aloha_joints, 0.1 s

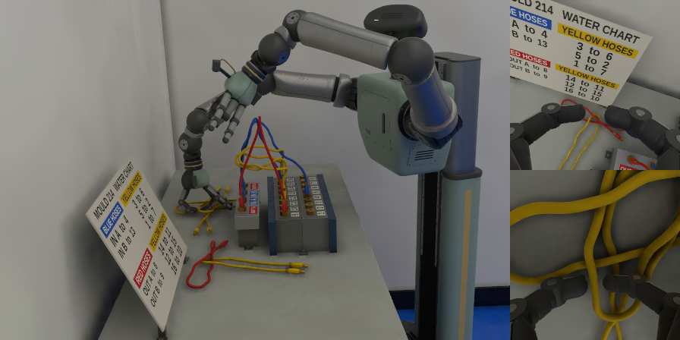R joints 105 20 -128 63 -62 32 -34, 661 -210 8, -3 10 -99, -98 18 5, 13, tips 0 -16 129, 23 101 130, 0 15 130, -23 101 131. L joints 140 42 -110 95 -68 6 -124, 678 225 401, 70 -10 -70, -4 -99 11, 17, tips 0 18 129, 23 -102 129, 0 -16 131, -23 -101 131. Torso joints 621. Base. Camera 913 1660 726, -22 -93 -30, -97 25 -5
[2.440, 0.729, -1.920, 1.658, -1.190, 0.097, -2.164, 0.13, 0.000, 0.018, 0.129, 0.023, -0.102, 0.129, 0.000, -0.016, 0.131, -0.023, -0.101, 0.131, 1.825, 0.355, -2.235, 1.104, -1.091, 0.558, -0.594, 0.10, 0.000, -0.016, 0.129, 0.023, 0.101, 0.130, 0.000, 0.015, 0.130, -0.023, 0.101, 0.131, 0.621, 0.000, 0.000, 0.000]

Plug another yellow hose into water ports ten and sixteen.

[2.440, 0.728, -1.920, 1.658, -1.191, 0.096, -2.165, 0.14, 0.000, 0.018, 0.129, 0.023, -0.103, 0.129, 0.000, -0.016, 0.131, -0.023, -0.103, 0.129, 1.825, 0.356, -2.235, 1.104, -1.090, 0.558, -0.594, 0.04, 0.000, -0.012, 0.129, 0.023, 0.103, 0.128, 0.000, 0.010, 0.130, -0.023, 0.103, 0.128, 0.621, 0.000, 0.000, 0.000]
